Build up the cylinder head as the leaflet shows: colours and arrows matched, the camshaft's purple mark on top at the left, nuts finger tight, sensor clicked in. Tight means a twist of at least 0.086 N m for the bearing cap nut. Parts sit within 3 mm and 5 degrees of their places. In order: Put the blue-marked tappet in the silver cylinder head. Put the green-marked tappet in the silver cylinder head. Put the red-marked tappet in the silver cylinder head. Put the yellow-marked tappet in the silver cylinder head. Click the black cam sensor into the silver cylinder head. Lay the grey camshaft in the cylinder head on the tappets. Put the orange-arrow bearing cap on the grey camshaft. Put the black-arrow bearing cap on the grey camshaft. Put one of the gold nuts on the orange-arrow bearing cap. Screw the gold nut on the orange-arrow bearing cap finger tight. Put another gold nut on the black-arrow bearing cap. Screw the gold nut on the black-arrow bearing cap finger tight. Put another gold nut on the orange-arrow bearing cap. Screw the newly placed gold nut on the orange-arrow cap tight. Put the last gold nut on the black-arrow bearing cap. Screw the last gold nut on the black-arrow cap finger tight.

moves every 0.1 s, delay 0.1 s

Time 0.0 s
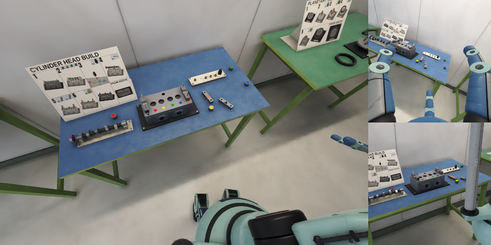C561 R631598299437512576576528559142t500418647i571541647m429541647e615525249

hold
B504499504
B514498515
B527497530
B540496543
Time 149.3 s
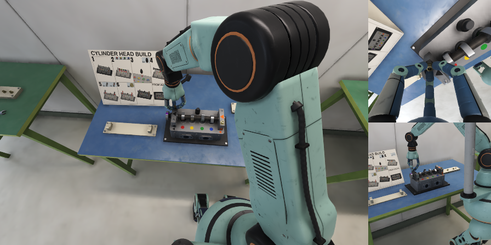C561 R492642352500600500524500403011t500487647i512507647m489507648e529531292

R500500500500531500500t500502499i498499499m503498498
R500501500501548499500t500505497i494497496m507495495
R500501500501555499500t500509496i490496494m511492494
R500500500500557500500t500509495i489495493m512492493
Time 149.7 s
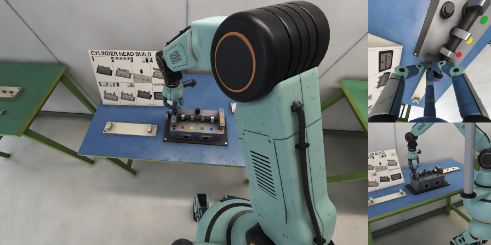C561 R492642352500600500472500404009t500487647i511506646m490506647e529531291

R500500500500557500500i489495494
R500500500500558499500
R500499500500556499500
R500499500501557500500
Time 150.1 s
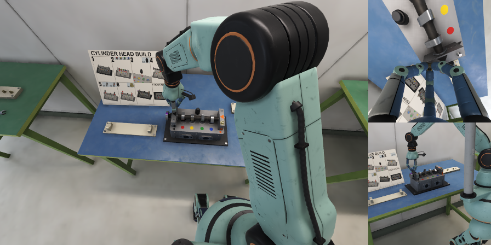C561 R492643352500600500409500459008t500488646i511506646m490506647e529531292

R500500500501557500500
R500500499500557500500
R500499500500557499500
R500500500500557499500
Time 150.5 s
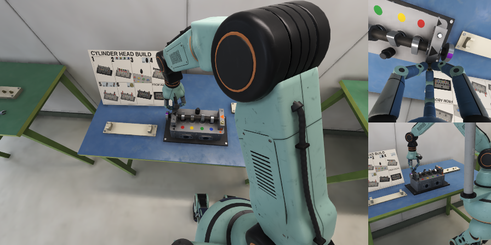C561 R492643352500600500409500542008t500488646i511506646m490506647e529531291

R500500499500558500500
R500499499501558500500
R500500500500557499500
R499500500500557500500
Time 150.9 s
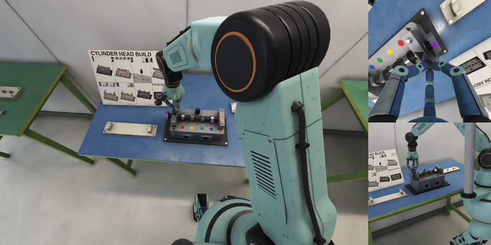C561 R492643352500600500474500597008t500488646i511506646m490506647e529531291

R499499500501557500500
R500499500501557499500
R499500500500556499500
R499500500500558500500
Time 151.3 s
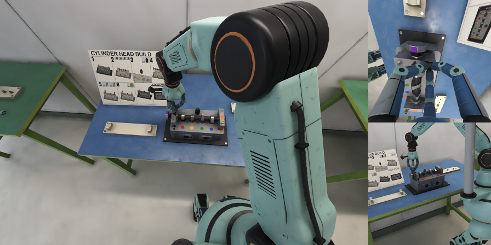C561 R492643352500600500565500576008t500488646i511506646m490506647e529531292

R500499500501557500500i490495495m511492493
R500499500501557499500
R499500500501557499500
R500500500501553500500
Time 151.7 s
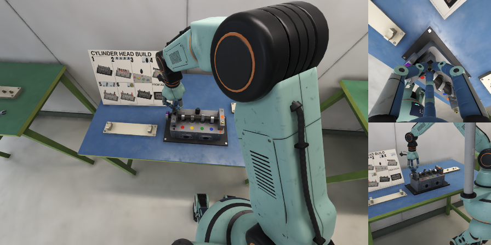C561 R492643352500600500600500500008t500488646i511507646m490506647e529531292

R500499500500533500500
hold
R500500500500502500500t500507497i492495495m509493494
Rt500505498i493496496m508494495
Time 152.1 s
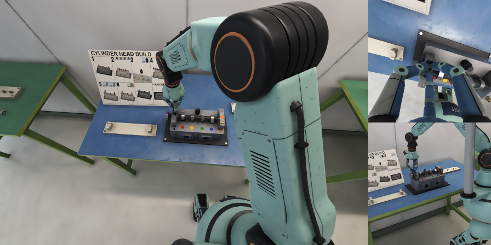C561 R492643352500600500596500471008t500488646i511506646m490506647e529531292

hold
R499499500500499500500t500504498i495497497m506495496
R499499500500497500500t500502499i498499499m502498499
R500499500500492500500t500499500i501500500m499501500
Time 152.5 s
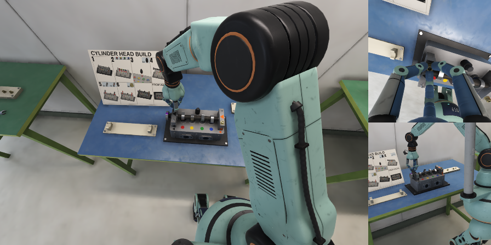C561 R492643352500600500596500473010t500487646i511507646m489506647e529531292

R500500500500473500500t500497500i502501500m497501500
R500500500500453501500t500495500i504502500m497502500
R500500500500444501500
R500500500499443500500t500498500
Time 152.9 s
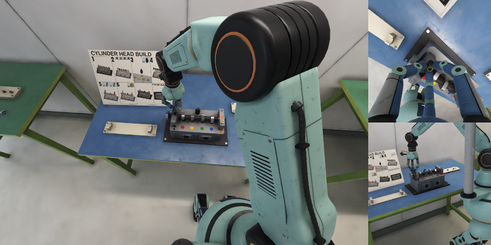C561 R492642352500600500595500532018t500483646i515508646m486508647e529531291

R500500500499442500500m498501500
R500500500500442501500
R500500500500443501500
R500500500499442500500
